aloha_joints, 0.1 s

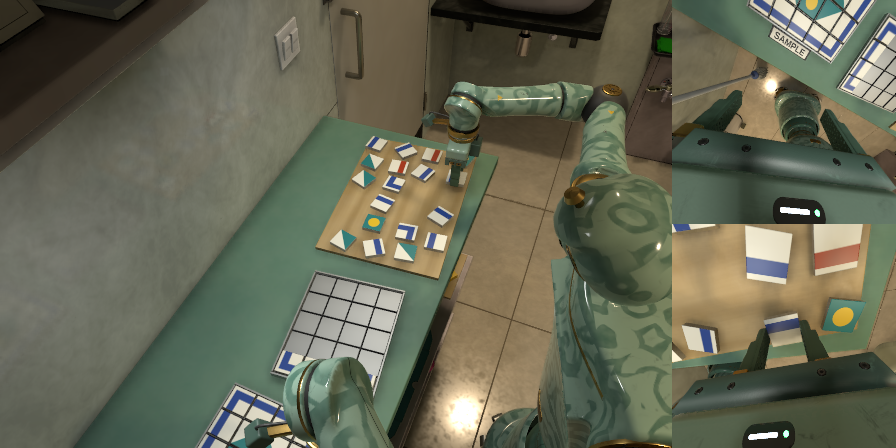R joints 111 106 -91 120 -128 116 -15, 339 -510 886, 0 1 -100, -18 -98 -1, 43. L joints 152 48 -111 102 164 -122 93, 477 250 1087, 1 0 -100, 1 -100 0, 110. Torso joints 200. Base. Camera 390 454 1801, 17 -64 -75, -98 -18 -8
[2.648, 0.835, -1.936, 1.783, 2.862, -2.121, 1.630, 1.00, 1.943, 1.858, -1.596, 2.092, -2.231, 2.029, -0.259, 0.39, 0.200, 0.000, 0.000, 0.000]

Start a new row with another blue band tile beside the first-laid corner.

[2.646, 0.835, -1.936, 1.781, 2.861, -2.121, 1.629, 1.00, 1.941, 1.810, -1.550, 2.108, -2.232, 2.084, -0.224, 0.36, 0.200, 0.000, 0.000, 0.000]
